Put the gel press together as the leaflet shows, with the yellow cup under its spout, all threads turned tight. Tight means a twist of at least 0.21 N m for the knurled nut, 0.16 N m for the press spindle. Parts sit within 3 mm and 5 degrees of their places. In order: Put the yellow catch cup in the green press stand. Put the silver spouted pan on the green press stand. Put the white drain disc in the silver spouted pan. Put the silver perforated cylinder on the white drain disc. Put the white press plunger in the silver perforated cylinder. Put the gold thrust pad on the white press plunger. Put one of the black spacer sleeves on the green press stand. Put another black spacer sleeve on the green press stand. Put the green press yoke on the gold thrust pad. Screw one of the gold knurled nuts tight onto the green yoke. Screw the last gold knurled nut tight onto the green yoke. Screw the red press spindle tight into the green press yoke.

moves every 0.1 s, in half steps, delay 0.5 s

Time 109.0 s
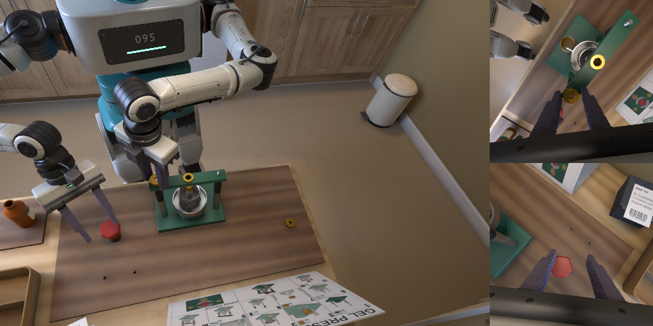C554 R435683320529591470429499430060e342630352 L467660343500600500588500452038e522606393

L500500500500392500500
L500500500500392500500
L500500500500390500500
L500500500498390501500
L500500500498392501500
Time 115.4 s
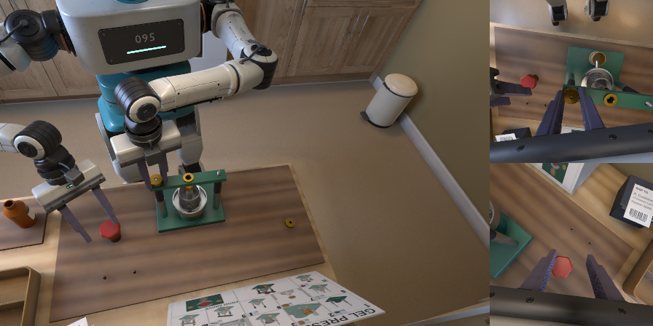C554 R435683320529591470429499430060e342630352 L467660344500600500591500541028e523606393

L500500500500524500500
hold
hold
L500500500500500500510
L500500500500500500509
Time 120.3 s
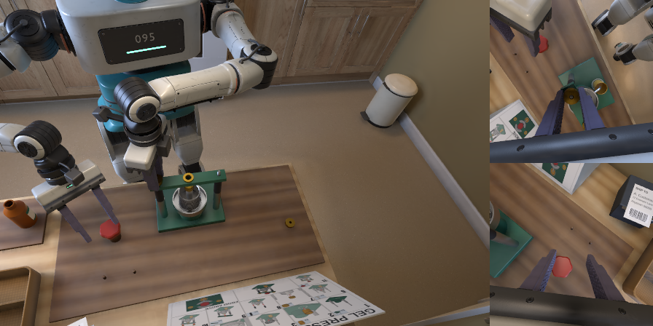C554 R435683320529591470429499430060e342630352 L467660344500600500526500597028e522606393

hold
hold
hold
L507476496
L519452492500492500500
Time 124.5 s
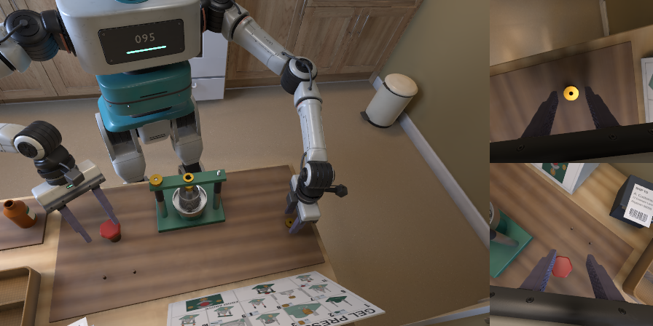C554 R435683320529591470429499430060e342630352 L564709344500600500514500401053e556628417

L500500500
hold
hold
hold
hold
L500500500500500500496
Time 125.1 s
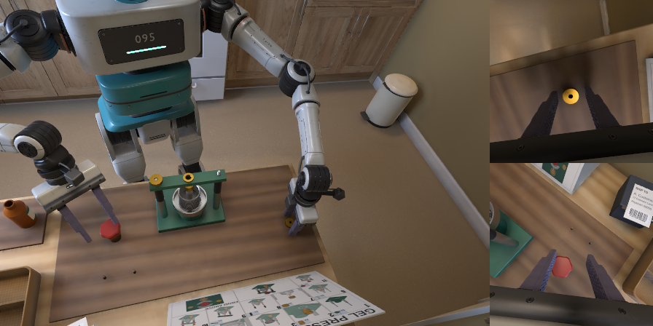C554 R435683320529591470429499430060e342630352 L564712344500600500514500401053e555629417

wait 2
L496474501
L486446502
L470424504
L451418507
L438416510
L432418510
L430420509
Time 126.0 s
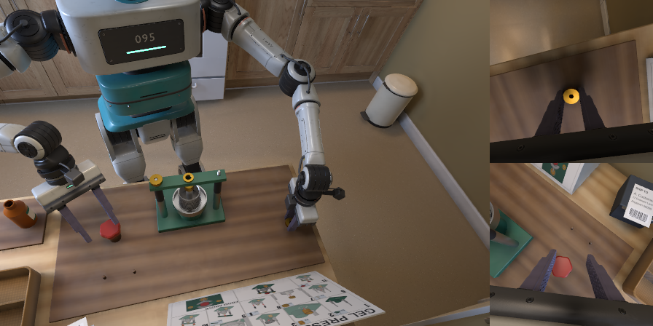C554 R435683320529591470429499430060e342630352 L564711344500600500514500401028e556628417

L428422511
L431422511
L431420511
L430420509
L428422511
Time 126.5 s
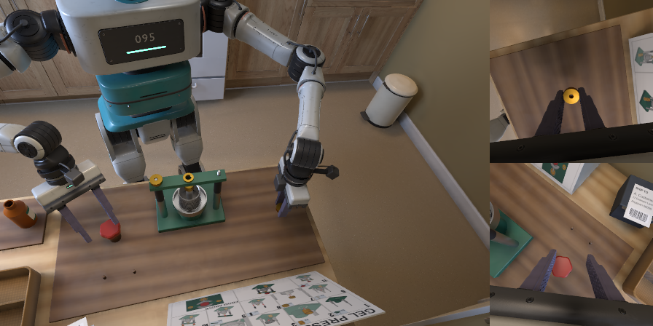C554 R435683320529591470429499430060e342630352 L549687346501600499514499401028e560617420

L427426512e480456483
L421432512
L418448511
L418472511
L438502510
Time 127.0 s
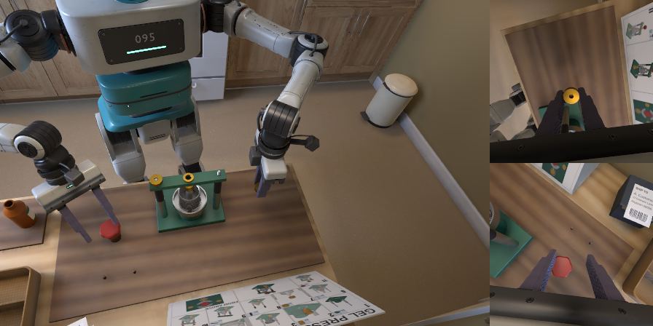C554 R435683320529591470429499430060e342630352 L531667349501600500514499401028e558609418

L464520504
L486518502
L497508500
hold
hold
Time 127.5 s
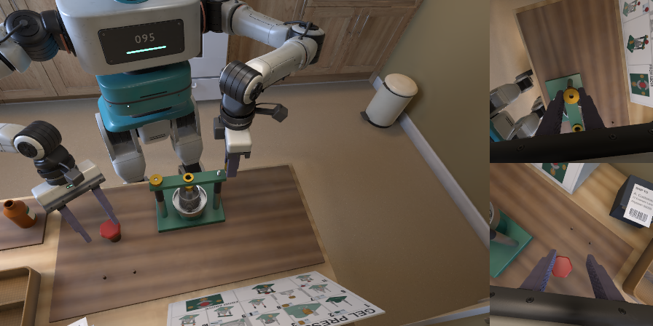C554 R435683320529591470429499430060e342630352 L510652352501600500514500401028e551600412

L500502500
L500506500
L500510500
L500514500
L500516500
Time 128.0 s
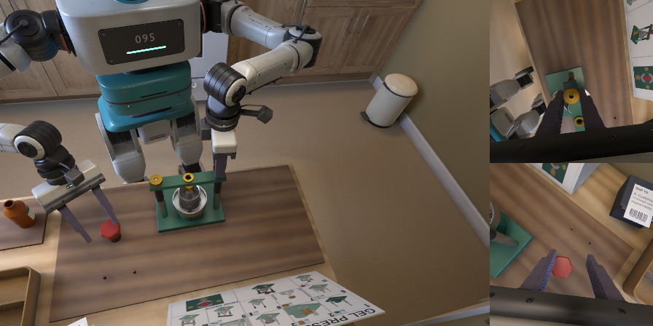C554 R435683320529591470429499430060e342630352 L505655353500600500514500401028e550602411

L500514500
L500508500
hold
hold
L500502500500544500500
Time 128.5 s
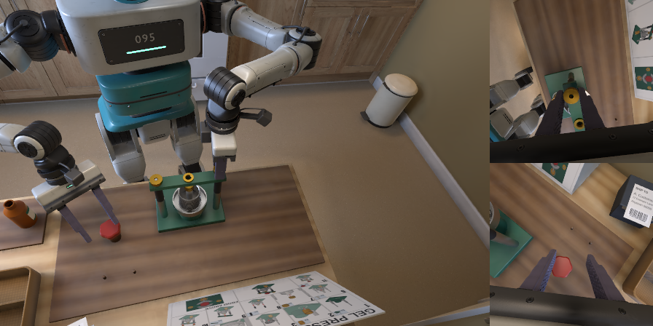C554 R435683320529591470429499430060e342630352 L505658353500600500514500401028e550603411

L500502500500590500500
L499502498500606500500
L499502498500606500500
L499502498500608500500
L499502498500608500500
L499502498500608500500
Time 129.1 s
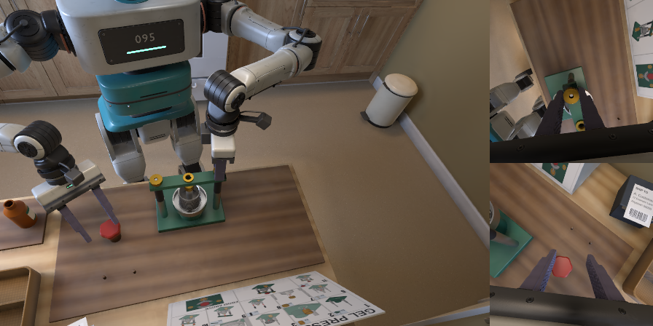C554 R435683320529591470429499430060e342630352 L505659353500600500501500400028e551604411

L499502498500608500500
L499502498500608500500
L499502498500608500500
L499502498500608500500
L497502497500608500500
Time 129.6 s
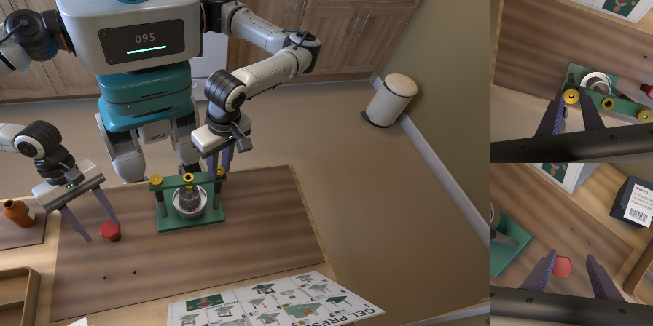C554 R435683320529591470429499430060e342630352 L505659353500600500416500445028e551606411

L497502497500608500500
L497502497500608500500
L496502498500608500500e500498500
L496502498500608500500e500480503
L497502500500608500500
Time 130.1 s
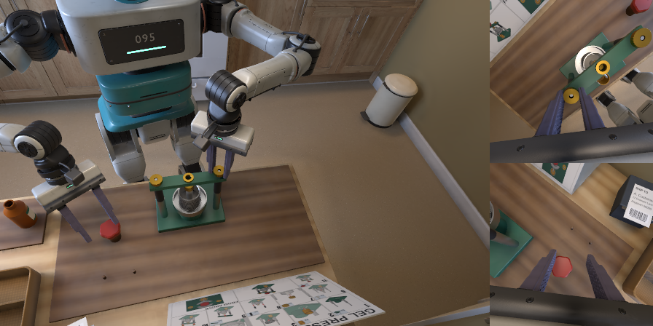C554 R435683320529591470429499430060e342630352 L505659353500600500409500542028e551607411

L497502500500608500500
L497502500500608500500
L497502500500608500500
L497502500500608500500
L497502500500608500500
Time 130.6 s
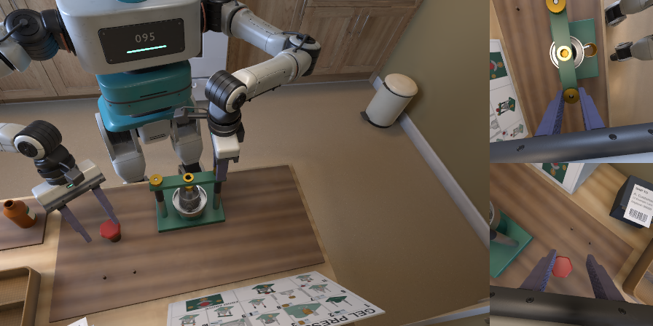C554 R435683320529591470429499430060e342630352 L505659353500600500497500600028e551606411

L497502500500608500500
L497502500500608500500
L497502500500608500500
L498502501502600499510
L498502501500564500500
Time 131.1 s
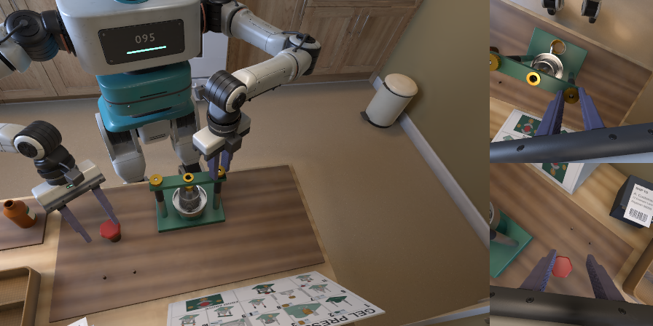C554 R435683320529591470429499430060e342630352 L505659353500600500577500564028e551607410

hold
L500500500
L502498499500492500500
L500500500500454500500
L500500500500414500500
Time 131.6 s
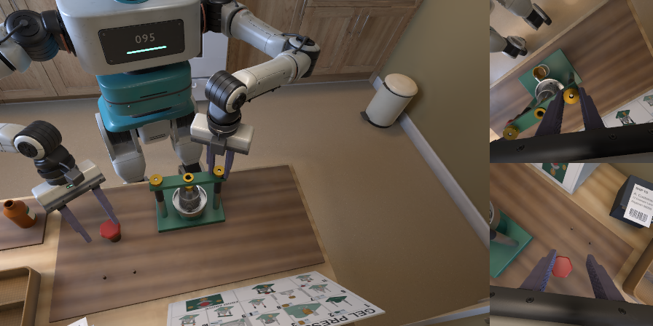C554 R435683320529591470429499430060e342630352 L505659353500600500596500471028e551608410

L500500500500396500500e501490502
L500500500500392500500
L500500500500392500500
L500500500500392500500
L500500500500392500500
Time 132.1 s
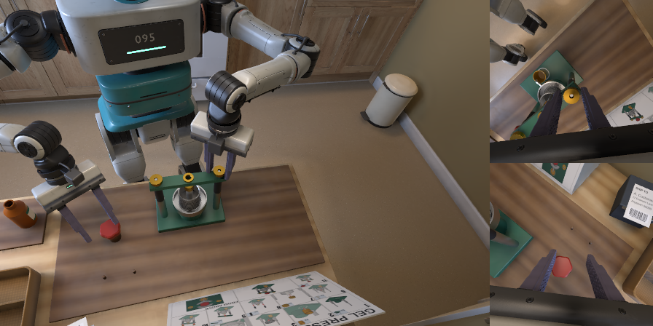C554 R435683320529591470429499430060e342630352 L505659353500600500597500474038e551608410

L500500500500392500500
L500500500500392500500
L500500500498392501500
L500500500498392501500e502488506
L500500500500392500500
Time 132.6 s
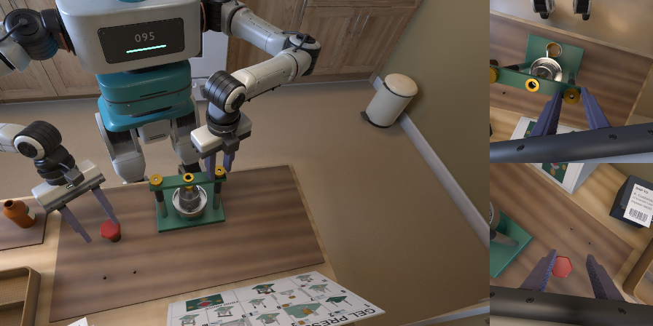C554 R435683320529591470429499430060e342630352 L505659353500600500574500567038e551607410

L499498498501392502500
L500498500500392500500
L501500502500392500500
L500500500498392501500
L500500500500392500500
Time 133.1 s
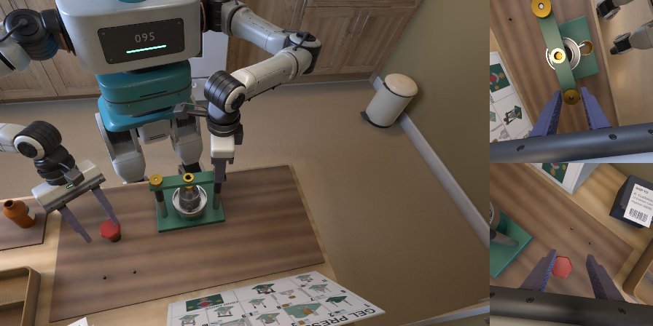C554 R435683320529591470429499430060e342630352 L505659353500600500482500598038e551605411

L500500500500392500500
L499500498500392500500
L500500500500392500500
L500502500500392500500
L500502500500392500500
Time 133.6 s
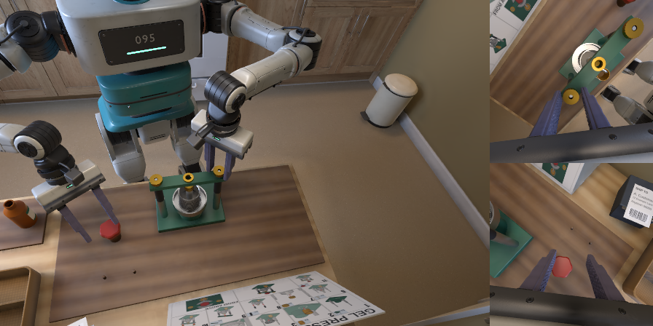C554 R435683320529591470429499430060e342631352 L505659353500600500407500536038e551603411

L500500500500392500500
L500498500500392500500
L500500500500392500500
L500500500500398500500
L500500500500436500500
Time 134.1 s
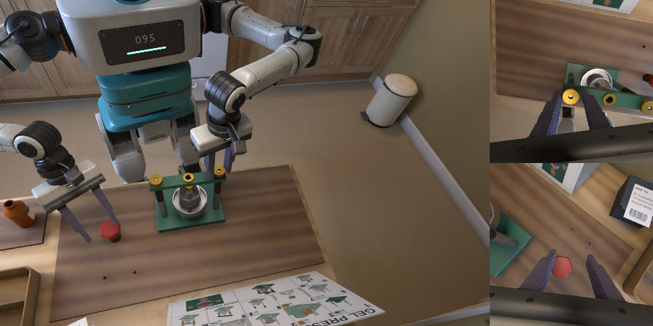C554 R435683320529591470429499430060e342631352 L505659353500600500420500440038e551602411

L500500500500478500500
hold
L500500500500500500486
hold
hold
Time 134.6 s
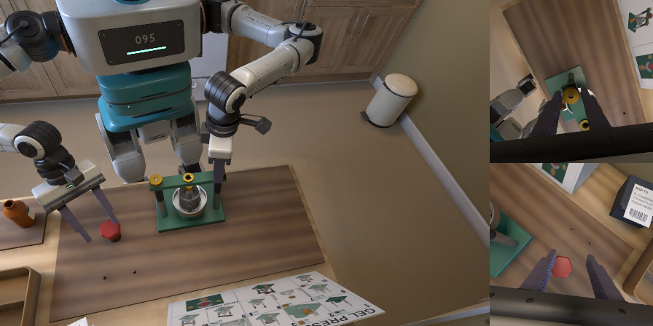C554 R435683320529591470429499430060e342631352 L505659353500600500507500400038e551599412

hold
hold
L500500500500500500495
hold
hold
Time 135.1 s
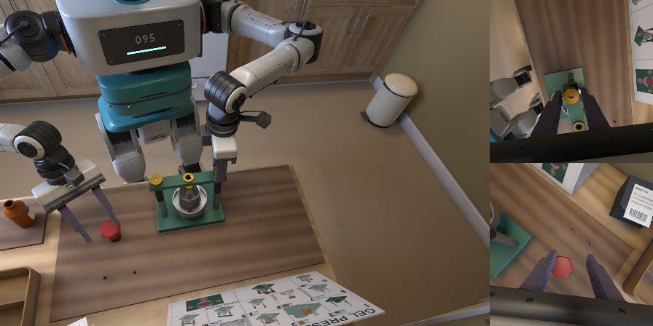C554 R435683320529591470429499430060e342631352 L505659353500600500517500402028e551599412

L500500500500546500500
L500500500500592500500
L500500500500606500500
L502500499500606500500
L500500497500608500500e502504499
L500500497500608500500
L500500497500608500500
L500500497500608500500
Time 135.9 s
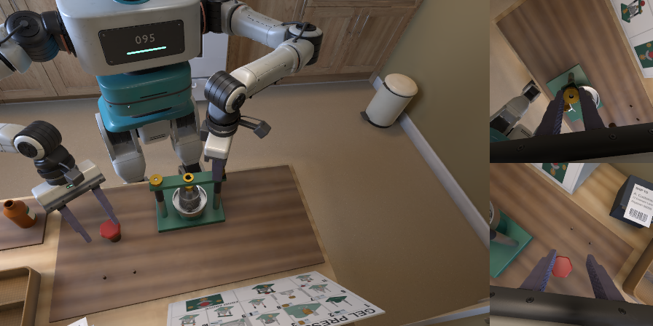C554 R435683320529591470429499430060e342631352 L505659353500600500474500403028e551600412

L500500497500608500500
L499500496500608500500
L497500497500608500500
L497500497498610501500
L497500497498610501500
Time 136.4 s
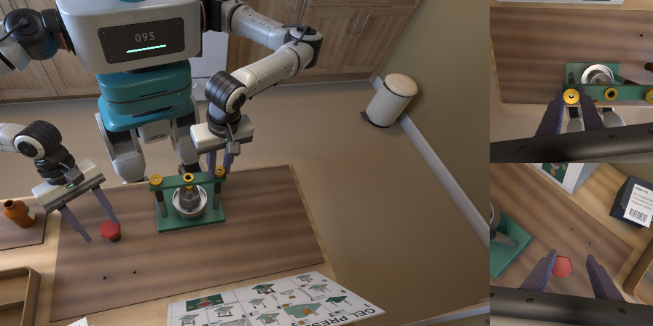C554 R435683320529591470429499430060e342630352 L505659353500600500405500470028e551602411

L497500497498608501500
L496500498498608501500
L496500498500608500500
L496500498500608500500
L496500498500608500500
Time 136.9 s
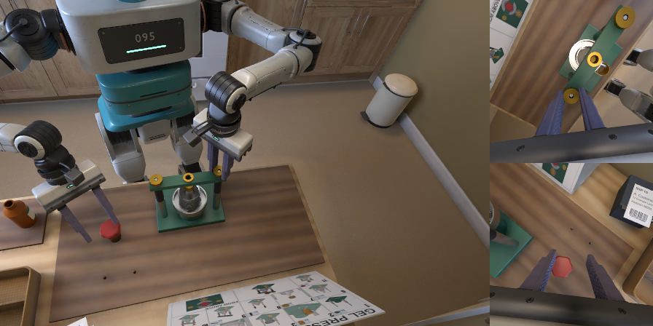C554 R435683320529591470429499430060e342630352 L505659353500600501425500566028e551604411

L496500498501610502500
L496500501501610502500
L496500501500608500500
L496500501500608500500
L496500501500608500500
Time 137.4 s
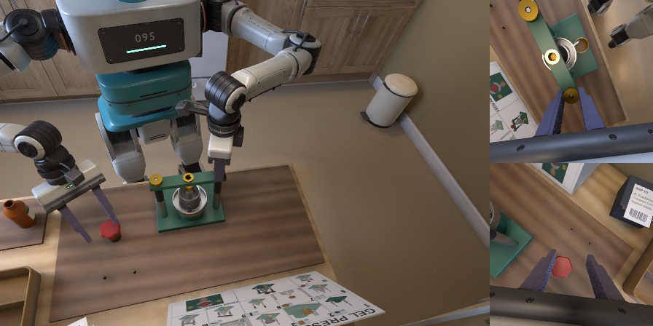C554 R435683320529591470429499430060e342630352 L506660353501600500515500599028e551606411

L496500501500608500500
L498500501500610500500
L498500501500602500510
L498500501502564499500
hold
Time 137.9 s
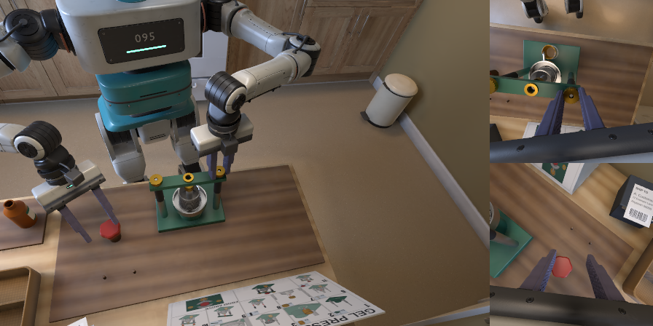C554 R435683320529591470429499430060e342630352 L505660352500600500596500529028e551608410

hold
L500500500500492500500
L500500500500454500500
L500500500498414501500
L500500500498396501500e503492503
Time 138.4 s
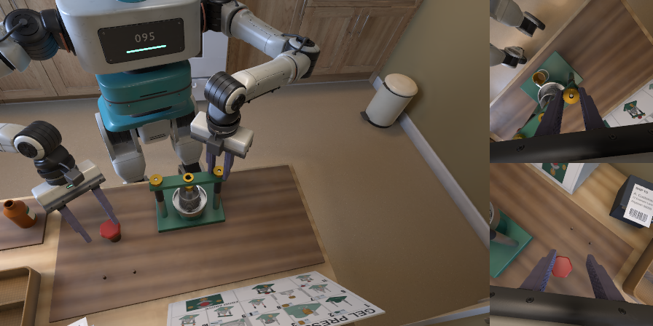C554 R435683320529591470429499430060e342630352 L505660353500600500592500462038e551608410

L500500500500392500500
L500500500500392500500
L500500500500392500500
L500500500501392502500
L500500500500392503500
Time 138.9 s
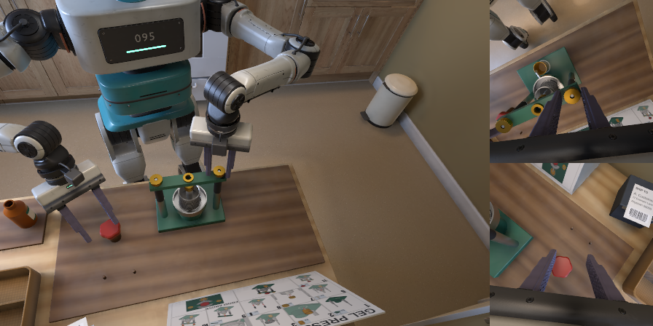C554 R435683320529591470429499430060e342630352 L505660353500600500600500504038e551608410

L500500500500392500500
L500500500500392500500
L500500500500392500500e500486503
L500500500500392500500
L500498500500392500500
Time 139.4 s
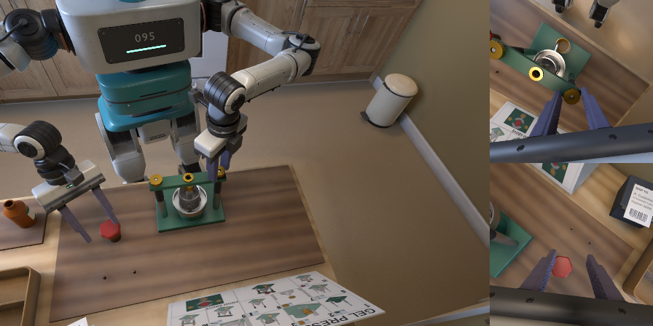C554 R435683320529591470429499430060e342630352 L505660353500600500541500591038e551607410

L500498500500392500500
L500500500500392500500
L500500500500392500500
L500500500500392500500
L500500500500392500500
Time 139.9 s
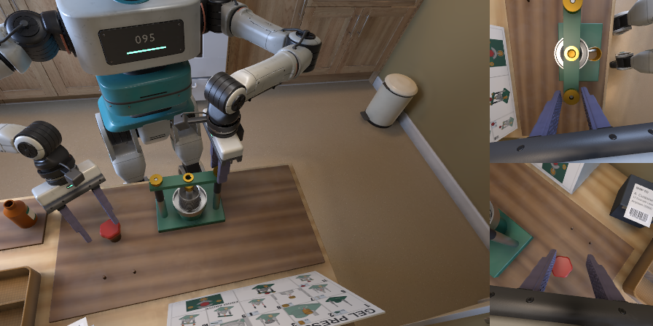C554 R435683320529591470429499430060e342631352 L505660353500600500452500588038e551605411

L500500500499392498500
L500500500499392498500
L500500500500392500500
L500500500500392500500
L500500500500392500500
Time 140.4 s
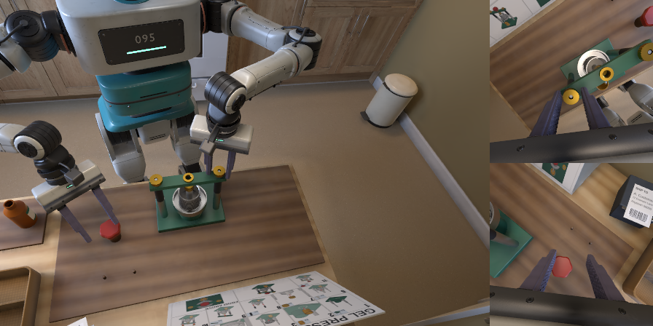C554 R435683320529591470429499430060e342630352 L505659353500600501400500496038e551603411

L498500501498392501500
L500500500498392501500
L500500500500398500500
L500500500502436499500
L500500500500478500500
